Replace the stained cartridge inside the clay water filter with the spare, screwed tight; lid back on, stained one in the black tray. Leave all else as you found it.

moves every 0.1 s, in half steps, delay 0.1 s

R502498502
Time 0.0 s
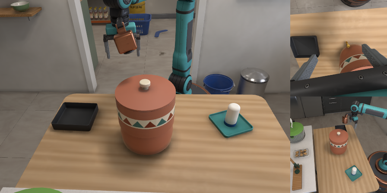C537 R474603458500600500599500511110

R512492491500496500500
R529480474498488500492
R549468453496474502500
R568456434494458504494
R578450422492448506500
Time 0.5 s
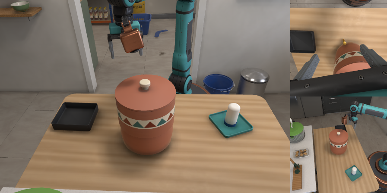C537 R479600453499600499598501521096

R584446417490444507495
R584446417490446507500
R582448419490448505500
R568456430494458504500
R553466447496470502500
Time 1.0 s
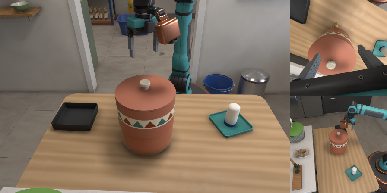C537 R497589435496600492581508558091

R534478470
R517488487498494498500
hold
hold
hold
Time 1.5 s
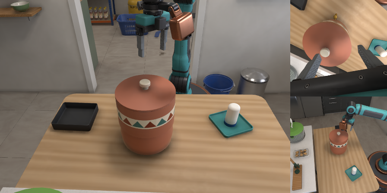C537 R503585429497599490575509566091

hold
hold
R502496504
R502494506
hold
R502496504
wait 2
R495512486494520500494
R490528470486542501487
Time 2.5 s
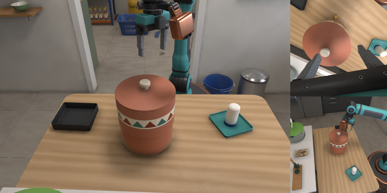C537 R503585429497599490575509566091

R484540457476566497500
R483542455468580494492
R484540457463590490500
R484540457461592486493
R483544455459588482500
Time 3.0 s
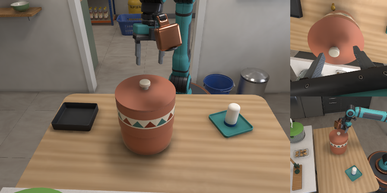C537 R500593420492597476597513521070

R483548455461580482500
R486554461471556488500
R488554467486530493500
R493540478
R495522488498502500460
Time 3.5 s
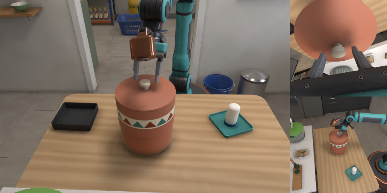C537 R496604411486590459595500468063

R500504498498498500460
R502500502498498500460
R502498502500500500463
hold
R502498502500500500500
hold
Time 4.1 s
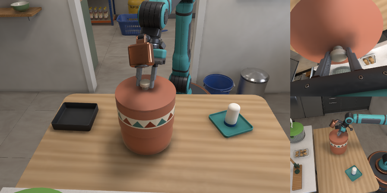C537 R496607409486590459594500467037

hold
R502484502
R498468502
R484452495
R463446488
R428456472
R398472460500498500500
